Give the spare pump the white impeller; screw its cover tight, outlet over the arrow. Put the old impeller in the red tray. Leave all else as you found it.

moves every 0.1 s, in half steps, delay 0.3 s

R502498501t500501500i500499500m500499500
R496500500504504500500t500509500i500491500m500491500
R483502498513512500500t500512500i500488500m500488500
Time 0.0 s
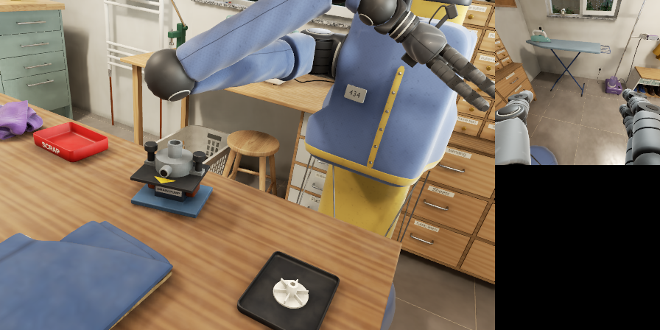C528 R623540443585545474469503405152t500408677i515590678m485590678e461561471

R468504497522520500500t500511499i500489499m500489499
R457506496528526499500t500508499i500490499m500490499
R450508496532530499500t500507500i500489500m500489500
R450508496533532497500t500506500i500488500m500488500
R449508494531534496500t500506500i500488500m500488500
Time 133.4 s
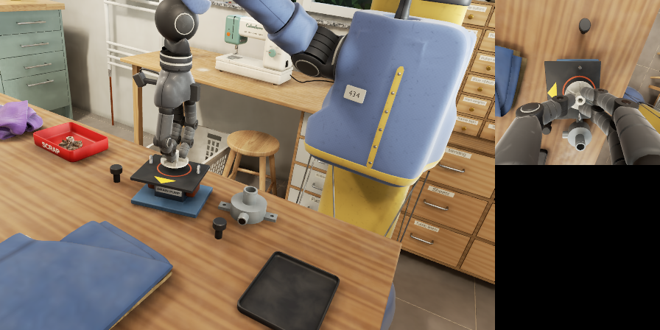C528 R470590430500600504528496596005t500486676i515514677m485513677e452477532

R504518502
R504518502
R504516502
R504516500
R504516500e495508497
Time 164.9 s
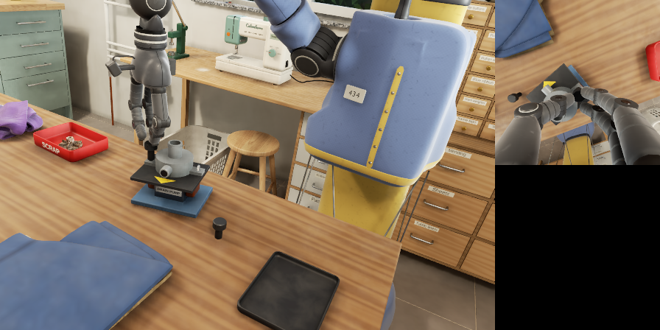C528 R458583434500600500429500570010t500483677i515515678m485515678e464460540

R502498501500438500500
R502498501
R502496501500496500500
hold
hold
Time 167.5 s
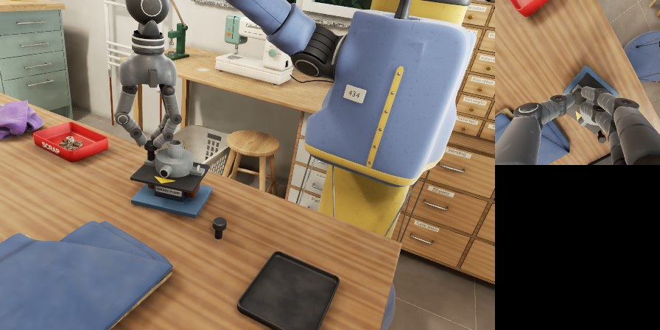C528 R456585434500600500597500524010t500483677i515516678m485516678e445483542

R504502502500600500500m500498499e488520498
R505500503502600501500
R505500503501600503500
R506502501499598502500e497506501
R505500503499596502500e508488502
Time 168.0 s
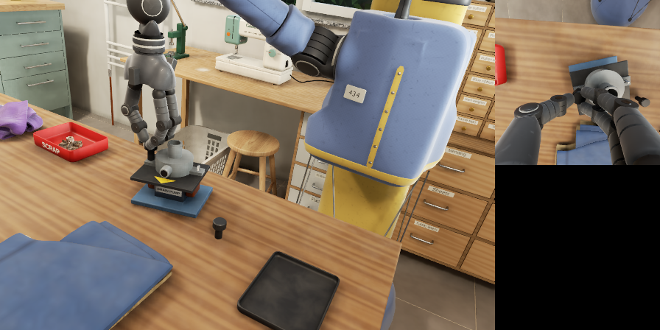C528 R456585435501600500578499438010t500483677i515515678m485515678e443487541

R506500501500594500500t500502499e504494500
R506500501500594500500
R506500501500598500500e489518499
R507502499499600502500
R507500499499600502500
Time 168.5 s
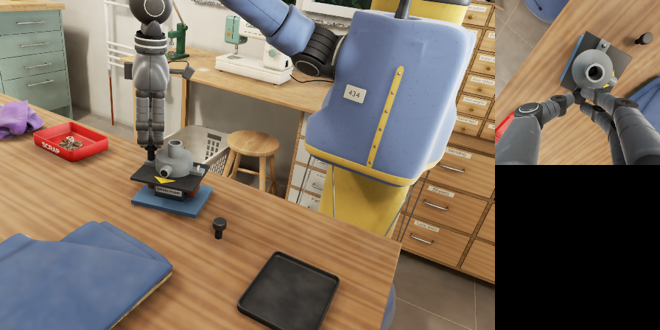C528 R457585435500600500503500400009t500483677i515515678m485515678e443487542

R505500498500590500500
R505500498500564500500
R504498500500532500500
R504486500500500500500e504492500
R504478500500472500500e510482503
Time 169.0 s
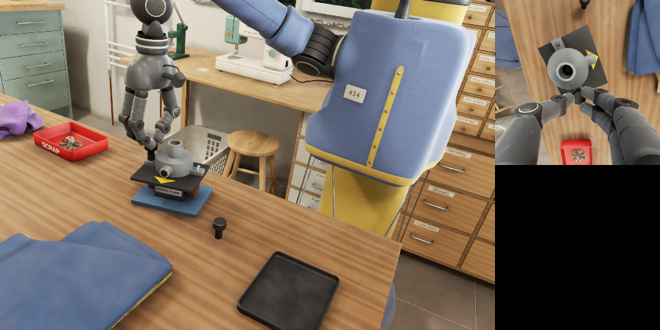C528 R457585435500600500427500432009t500483677i515515678m485515678e441491541

R504482502500440500500e508484502
R501492503500416500500t500499500m500501500e506488501
R499496502500406500500e504490500
R499498502500404500500
R502498501500402500500e505490498
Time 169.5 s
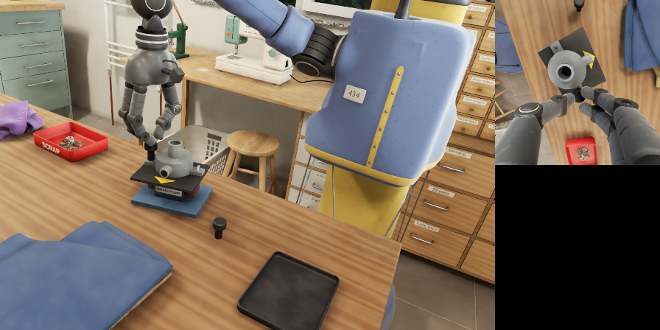C528 R458583435500600500444500417007t500485676i515515678m485514678e443488542

R502498501500402500500
R500496500500404500500e510486498
R500496500500404500500
R500496500502404501500
R501496498500404500500e509486496
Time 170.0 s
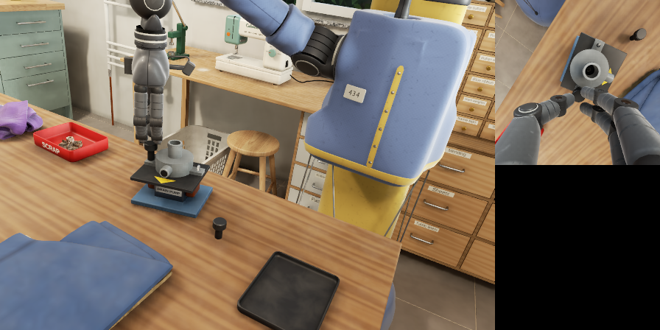C528 R457583435500600500529500404009t500483676i515515678m485515678e444484542

R502498496500404500500
R503496499500400500500
R503498499500400500500e512486495
R501498498501398498500
R503496499500398500500
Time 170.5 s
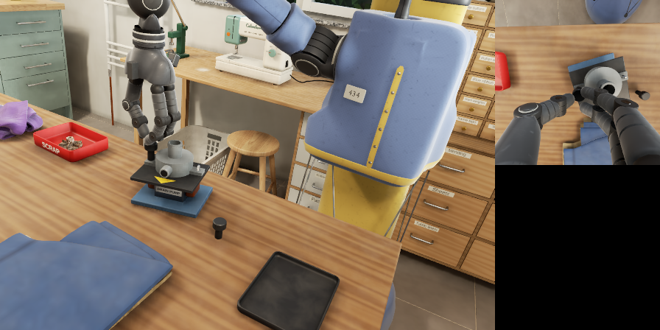C528 R456583435500600500592500462009t500483676i515515678m485515678e447480542

R504496497500400500500e514482496
R504496497500400500500
R505496498500398500500e517478493
R504498500500398500500
R504496500500400500500
